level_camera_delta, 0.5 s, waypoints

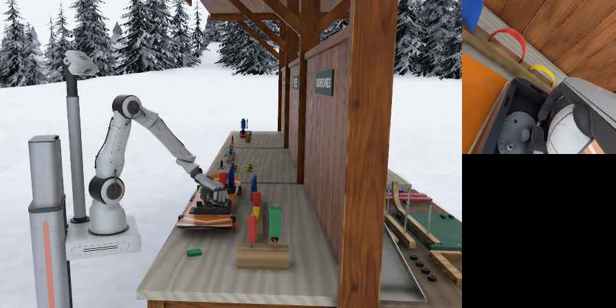R -76 617 1956, 4 99 -14, 96 -8 -26, 5, tips 24 48 154, 25 86 155, 9 62 100, -14 57 89, -30 57 80. Base. Camera 677, 0 17 99, 100 0 0

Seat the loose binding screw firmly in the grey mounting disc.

R502500500500500500495t500502501i500497501m500500506r500500504l500499504 B500500500
